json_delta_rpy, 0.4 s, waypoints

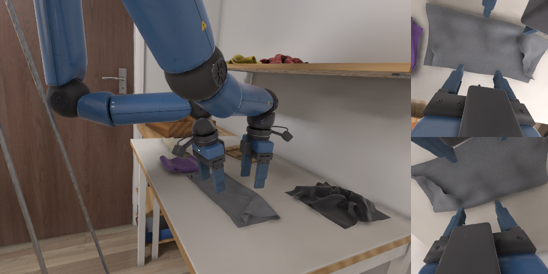R 555 62 54, 0 0 -100, 9 100 0, 70. L 437 88 46, 25 2 -97, 7 -100 -1, 70. Base. Camera 134 -460 336, 43 87 -25, 90 -42 8

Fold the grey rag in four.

{"right": {"position": {"x": -4.0, "y": 24.6, "z": -33.2}, "rotation": {"roll": 0.3, "pitch": 0.2, "yaw": 9.3}}, "left": {"position": {"x": 8.9, "y": -7.7, "z": -25.2}, "rotation": {"roll": -0.3, "pitch": 1.6, "yaw": 0.0}}, "base": {"forward": 0.0, "left": 0.1, "turn_left": 0.0}}
